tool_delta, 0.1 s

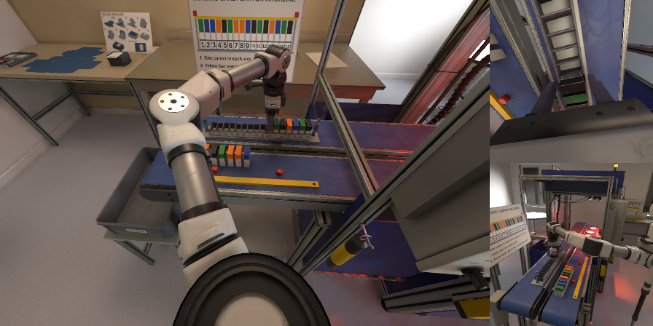R 94 430 589, 0 100 -1, 6 1 100, 62. Base. Camera 1394, 0 75 66, 100 0 0

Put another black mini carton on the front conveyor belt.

R500500500500500500477 B500500500
